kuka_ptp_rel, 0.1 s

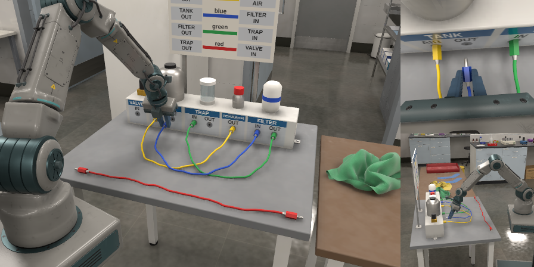R joints -28 40 -24 104 54 21 -51, 648 121 900, 40 12 -91, 28 -96 0, 16. Torso joints 530. Base. Camera -237 -601 1450, 75 48 -46, 54 -84 1

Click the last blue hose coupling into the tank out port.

PTP_REL {A1 0.21, A2 -0.03, A3 0.04, A4 -0.13, A5 -0.15, A6 0.14, A7 0.01}
GRIP(0.4)
